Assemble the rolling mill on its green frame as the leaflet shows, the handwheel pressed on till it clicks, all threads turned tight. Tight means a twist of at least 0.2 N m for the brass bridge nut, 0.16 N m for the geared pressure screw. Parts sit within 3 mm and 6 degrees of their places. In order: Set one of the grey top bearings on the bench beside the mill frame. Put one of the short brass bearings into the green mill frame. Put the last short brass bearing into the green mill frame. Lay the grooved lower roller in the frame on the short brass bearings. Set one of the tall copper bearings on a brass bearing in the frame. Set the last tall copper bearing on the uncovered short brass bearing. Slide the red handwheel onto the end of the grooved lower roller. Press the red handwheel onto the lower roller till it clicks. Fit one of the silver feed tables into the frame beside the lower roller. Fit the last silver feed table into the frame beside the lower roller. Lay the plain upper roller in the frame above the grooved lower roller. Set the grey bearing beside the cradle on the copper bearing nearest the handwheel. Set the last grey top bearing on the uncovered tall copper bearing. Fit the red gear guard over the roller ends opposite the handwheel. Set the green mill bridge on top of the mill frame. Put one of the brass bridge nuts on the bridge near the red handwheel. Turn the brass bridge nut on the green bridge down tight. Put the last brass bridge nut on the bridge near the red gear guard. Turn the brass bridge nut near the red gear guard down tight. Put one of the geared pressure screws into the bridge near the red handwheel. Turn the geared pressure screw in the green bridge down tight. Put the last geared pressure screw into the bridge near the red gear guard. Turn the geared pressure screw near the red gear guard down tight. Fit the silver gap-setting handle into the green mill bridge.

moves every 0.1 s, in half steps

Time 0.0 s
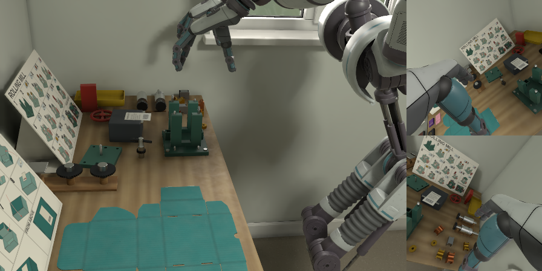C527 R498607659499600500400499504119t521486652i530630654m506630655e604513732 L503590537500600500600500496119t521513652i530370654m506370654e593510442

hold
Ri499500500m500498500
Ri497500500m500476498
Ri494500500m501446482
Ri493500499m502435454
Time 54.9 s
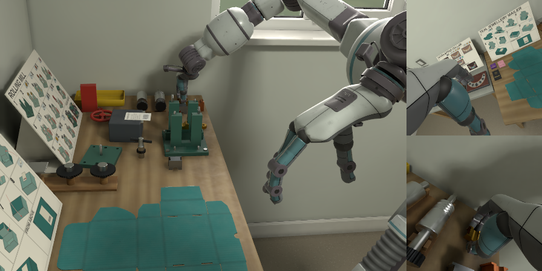C527 R482678678499600503488496599030t521532653i533583654m509582655e579556648 L546590400500600500594500534119t521513652i530370654m506370654e666510346

Rt500505500i500496500m500502500
Rt500505500i500496500m500502500
Rt500506500i500501500
Rt500504499i500499500m500499500
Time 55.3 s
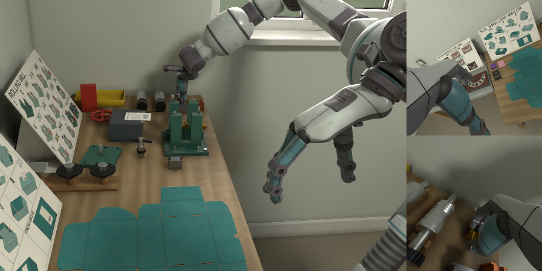C527 R482678678499600503488496599027t521535654i534580655m509583654e579556648 L546590400500600500594500534119t521513652i530370654m506370654e666510346

Rt501510497i499495499m500496499
Rt501516495i499491497m500492497
Rt502518495i499490497m499492497
Ri499490497
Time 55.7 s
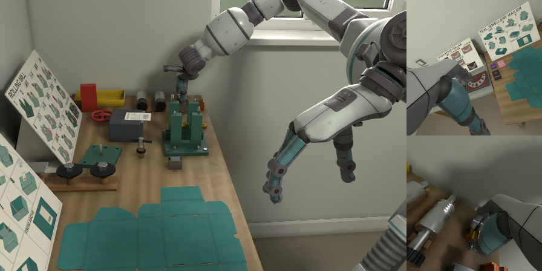C527 R482678678499600504488496599022t521537653i534579654m509580654e579556648 L546590400500600500594500534119t521513652i530370654m506370654e666510347

hold
Rm500493498
hold
R500494500
R500478500
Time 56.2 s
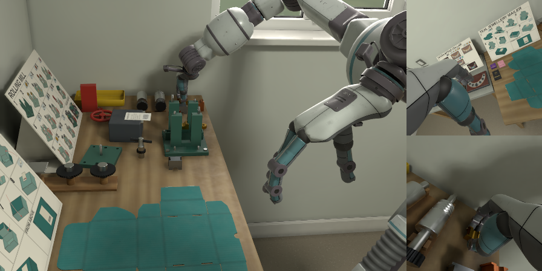C527 R482678678499600504488496599022t521537653i534579654m509580654e579556648 L546590400500600500594500534119t521513652i530370654m506370654e666510346

R500456497500494500500
R502440493500486500500
R503426479500476500500
R505418463500466500500
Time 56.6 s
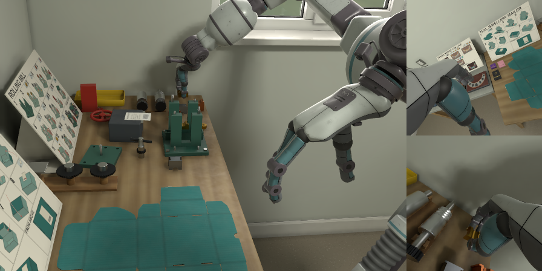C527 R482666676499600504478496598022t521537653i534579654m509580654e582544646 L546590400500600499594500534119t521513652i530370654m506370654e666510347

R505418448500458500500e533408474
R506428437499450498500e539414474
R506442431499442498500e542428479
R506454434497440500500e544444483
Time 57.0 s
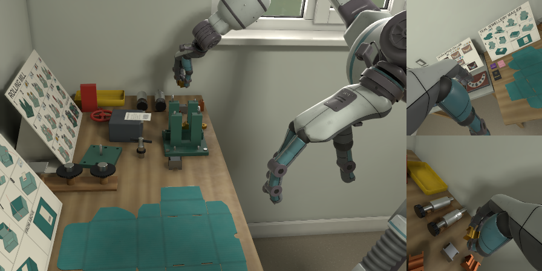C527 R483651663498600504444496583022t521537653i534579654m509580654e590526641 L546590400500600500594500535119t521513652i530370654m506370654e666510347

R505466439497442500500e538456485
R505474442497442500500e529462485
R505476445498440501500e521462482
R505480448498440501500
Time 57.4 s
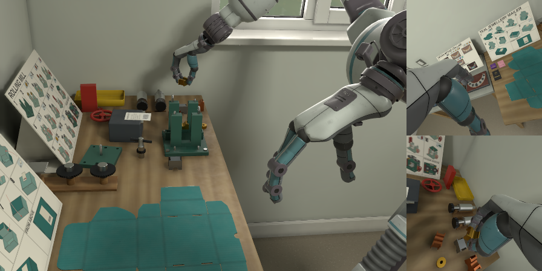C527 R485644650497600503414496550022t521537653i534579654m509580654e597517637 L546590400500600499594500534119t521513652i530370654m506370654e666510347

R503482449497442500500
R502484451497442500500
R500484452497440500500
R500486452497440500500
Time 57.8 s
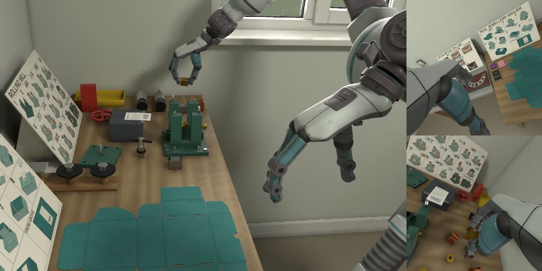C527 R485640640496600501400496508022t521537653i534579654m509580654e589504625 L547590400500600499594501534119t521513652i530370654m506370654e666510347

R502486451497442500500
R504486454499442498500
R504486456499440498500
R503486455497440500500
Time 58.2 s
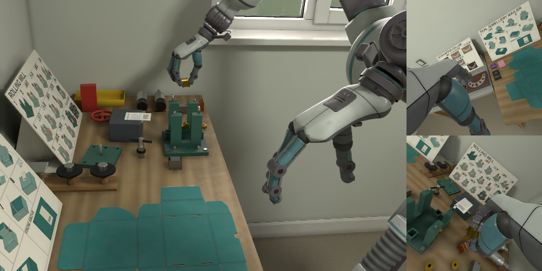C527 R486637629496600500407496464022t521537653i534579654m509580654e579499614 L546590400500600499594500535119t521513652i530370654m506370654e666510347

R503488452496442498500
R502486448497442497500e482510500
R501486446499440498500e491514511
R502484445499440498500e488514508
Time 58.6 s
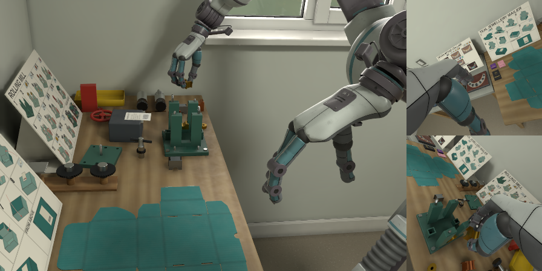C527 R487634617497600498431496427022t521537653i534579654m509580654e576500614 L546590400500600499594500534119t521513652i530370654m506370654e666510347

R505486442499442498500e491518514
R503484436499442498500e488516508
R503486425499440498500e484518506
R506490413499440498500e481520506
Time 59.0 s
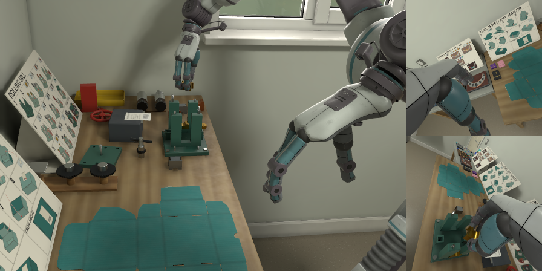C527 R488631603498600497470497405022t521537653i534579654m509580654e574503615 L546590400500600499594500534119t521513652i530370654m506370654e666510347

R505496408499446498500e472516498
R504510411499456498500t503518495e461514486
R503528425499464498500e458518486
R503542449499474498500e461528495
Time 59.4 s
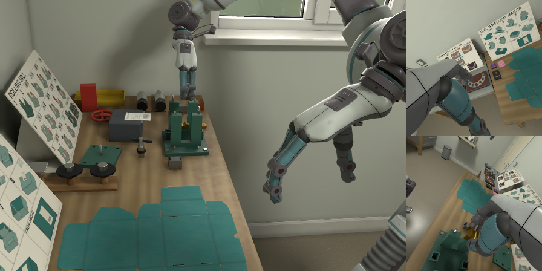C527 R489633585500600497504497400022t521537653i534579654m509580654e567506613 L546590400500600499594500535119t521513652i530370654m506370654e666510347

R500544473497482500500e467528502
R501538489497488500500e476526505
R500524497498494501500
R501512502
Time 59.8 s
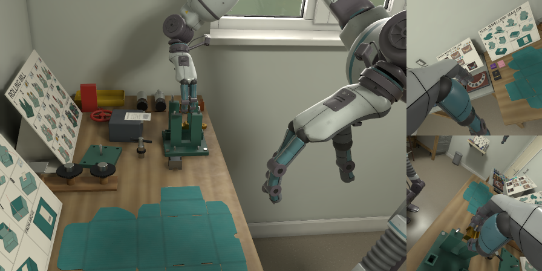C527 R489641581501600496514496401022t521537653i534579654m509580654e561512613 L546590400500600499594500534119t521513652i530370654m506370654e666510347

hold
hold
hold
hold
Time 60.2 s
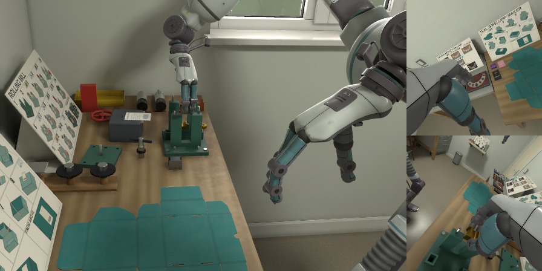C527 R490642581500600496514496401022t521537653i534579654m509580654e561512614 L546590400500600500594500534119t521513652i530370654m506370654e666510347

R500502503503500500500
R501504504
R501504504503502500500
R500504503
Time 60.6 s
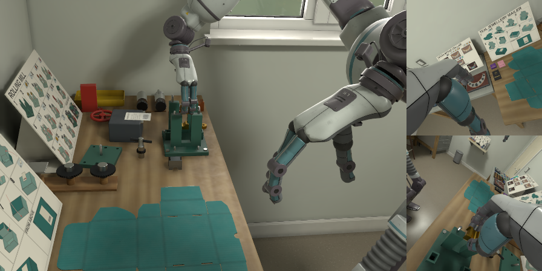C527 R490643582500600498514498401022t521537653i534579654m509580654e561512613 L546590400500600499594500534119t521513652i530370654m506370654e666510347

R500504500
R500506500
R500506500
R500506500
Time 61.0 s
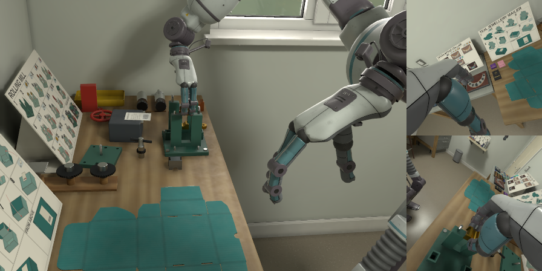C527 R490644582500600498513498401022t521537653i534579654m509580654e560512613 L546590400500600499594500534119t521513652i530370654m506370654e666510347

R500506500
R500506500
R500504500
R500502500
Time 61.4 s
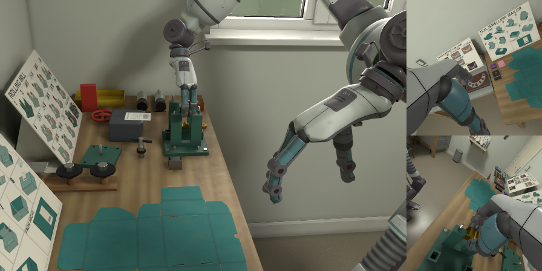C527 R490645582500600498513498401022t521537653i534579654m509580654e560513614 L546590400500600499594500534119t521513652i530370654m506370654e666510347

hold
hold
R500508500
R500516500
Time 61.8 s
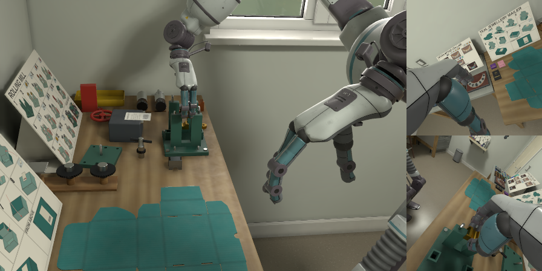C527 R490647582500600498513498401022t521537653i534579654m509580654e559514614 L546590400500600500594500534119t521513652i530370654m506370654e666510347

R500524500
R500528500
R500536500
R500540500
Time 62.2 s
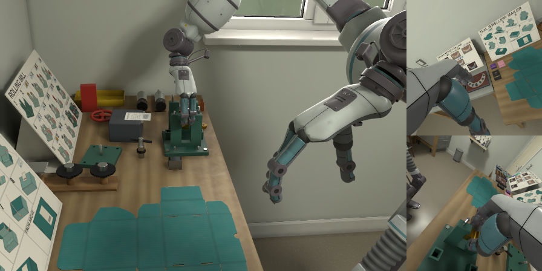C527 R489654582500600498513498401022t521537653i534579654m509580654e557518615 L546590400500600499594500534119t521513652i530370654m506370654e666510347

R500544500
R500546500
R500544500
R500538500
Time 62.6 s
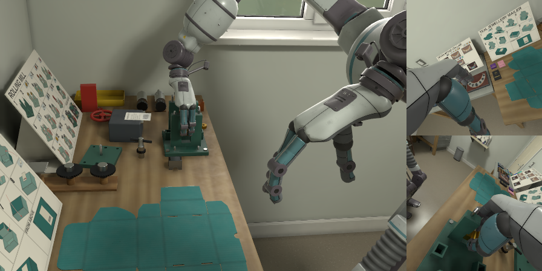C527 R489664582500600498513498401022t522537653i534579654m509580654e553525617 L546590400500600499594500534119t521513652i530370654m506370654e666510347

R500532500
R500526500
R500518500
R500512500
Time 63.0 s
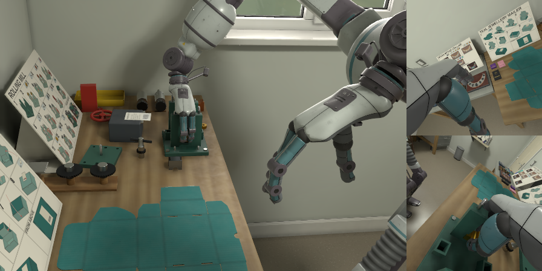C527 R489669582500600498513498401022t522537653i534579654m509580654e551529618 L546590400500600499594500534119t521513652i530370654m506370654e666510347

R502508499
R502504499
hold
R500500500
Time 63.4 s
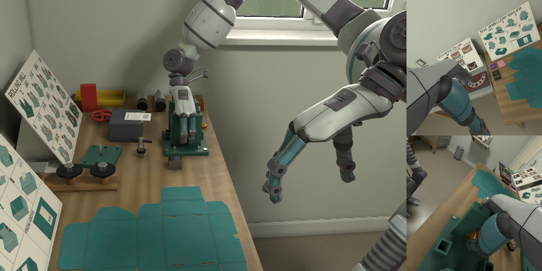C527 R489670582500600498513498401022t522537653i534579654m509580654e551530619 L546590400500600499594500534119t521513652i530370654m506370654e666510347

hold
hold
Rt502513497i499492498m500495498
Rt501504499i500497499m500498499
R500498500t500499500i500501500m500501500
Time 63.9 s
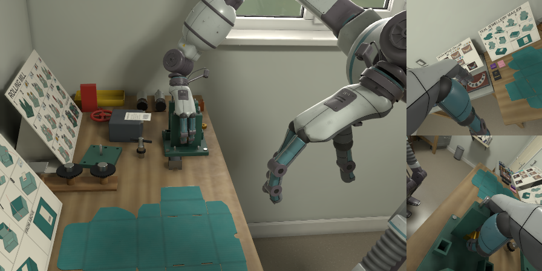C527 R489670582500600498513498401023t522536653i534579654m509580654e551530619 L546590400500600500594500534119t521513652i530370654m506370654e666510347

hold
Ri500501500m500501500
Rt500499500i500501500m500501500
Rt500497500i500503500m500503500
Rt500496500i500504500m500504500
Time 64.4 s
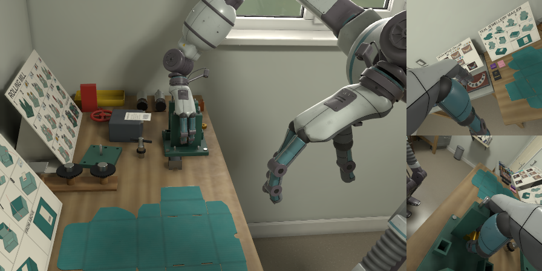C527 R489670582500600498513498401029t521533653i534583654m509583654e551530619 L546590400500600500594500534119t521513652i530370654m506370654e666510347

Rt500496500i500503500m500503500
hold
hold
R500498500
Ri500501500
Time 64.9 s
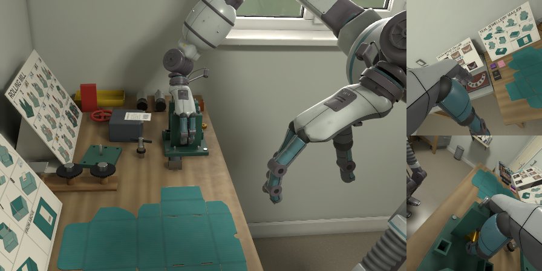C527 R489670582500600498513498401035t521530653i534585654m509585654e551530619 L546590400500600500594500534119t521513652i530370654m506370654e666510347

hold
hold
hold
R500484500
R500468500e508472488
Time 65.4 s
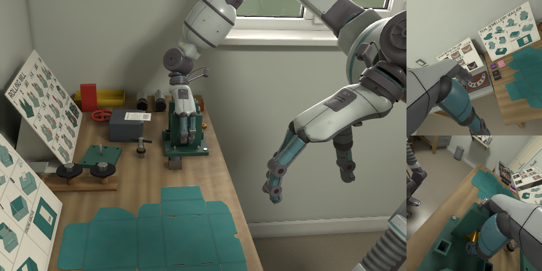C527 R489668582500600498513498401035t521530653i534586654m509585654e551529619 L546590400500600499594500534119t521513652i530370654m506370654e666510346

R500454500
R500444500
R502432499
R500422500
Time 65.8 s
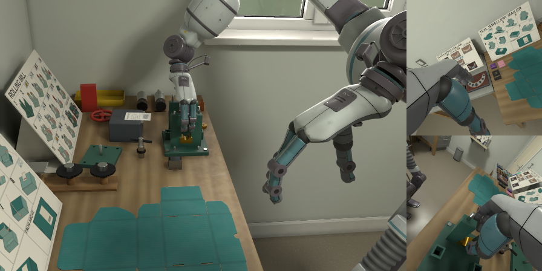C527 R489656582500600498513498401035t521530653i534586654m509586654e556520616 L546590400500600500594500534119t521513652i530370654m506370654e666510346

R500412500
R500406500
R500406500e542454493
R499412498e544468504
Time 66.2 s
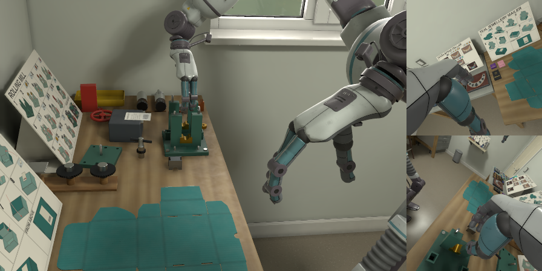C527 R490636582499600498513498401035t521530653i534586654m509586654e564509613 L546590400500600500594500534119t521513652i530370654m506370654e666510347

R500424500e540478510
R498436501e537490518
R498446501e529492515
R498460501
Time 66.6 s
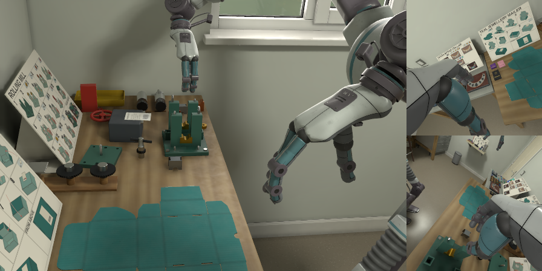C527 R490621582500600498513498401035t521530653i534586654m509586654e573505616 L546590400500600500594500534119t521513652i530370654m506370654e666510346

R499478498
hold
R500500500
hold
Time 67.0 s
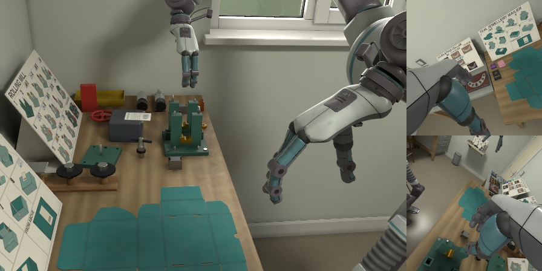C527 R489618582500600498513498401035t521530653i534586654m509586654e574504616 L546590400500600500594500534119t521513652i530370654m506370654e666510347

hold
hold
R499500498
R496498498500502503500
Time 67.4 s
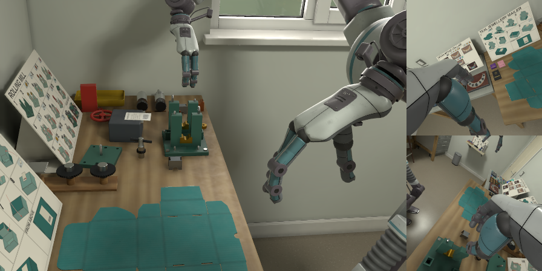C527 R489618582500600498513498401035t521530653i534586654m509586654e574504616 L546590400500600499594500534119t521513652i530370654m506370654e666510347

R487494498495504507500
R479490500491508511500e511506512
R470488502489512515500e513504512
R460482503486514520500e520508520
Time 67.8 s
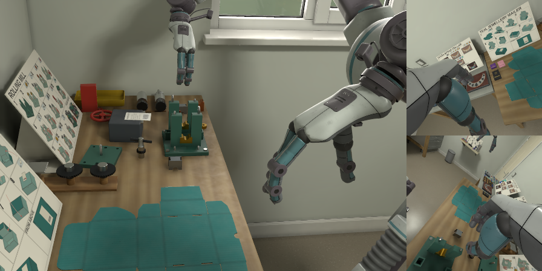C527 R485616582492599493508494400035t521530653i534586654m509586654e576505618 L546590400500600500594500534119t521513652i530370654m506370654e666510346

R451476505484518524500e525512529
R443470510483522529500e529516533
R436464519482526531500e533520538
R433462530481532533500e536524541
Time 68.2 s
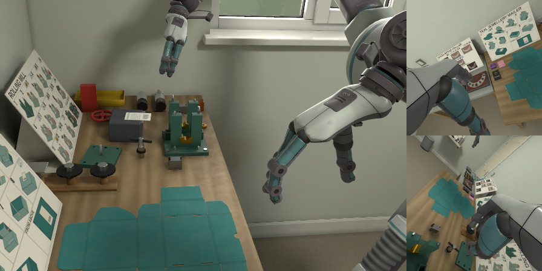C527 R471610584471594484494482402035t521530653i534586654m509586654e581508624 L546590400500600500594500534119t521513652i530370654m506370654e666510346

R427456541479536534500e537528542
R426454555481540533500e537534545
R428454566482542531500e539540548
R431458579484546530500e539544548
